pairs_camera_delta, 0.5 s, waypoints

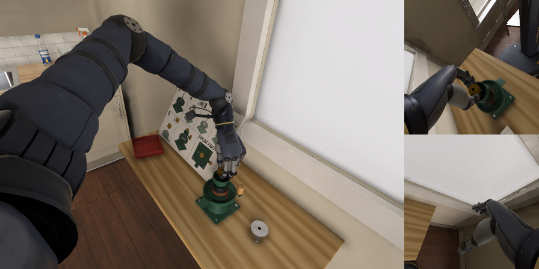R 324 32 176, -5 81 59, 94 -16 30, 96, tips 15 -12 123, 21 106 124, 4 106 125, -13 107 122, -28 104 102. L 68 114 673, -6 81 59, -34 -57 75, 22, tips 17 -27 124, 24 -65 126, 6 -63 125, -10 -41 56, -22 -41 51. Camera 661, 5 -81 -59

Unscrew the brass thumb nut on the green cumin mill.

R: position x=-2 y=-1 z=+0 rotation rx=+0.0 ry=+0.0 rz=-0.1 | L: position x=-2 y=+0 z=+0 rotation rx=+1.9 ry=-29.4 rz=-22.0 grip=-15 thumb thumb_x=+5 thumb_y=-22 thumb_z=-8 index index_x=-2 index_y=+14 index_z=-4 middle middle_x=+0 middle_y=+8 middle_z=-4 ring ring_x=+0 ring_y=-2 ring_z=-1 little little_x=+1 little_y=+1 little_z=+0
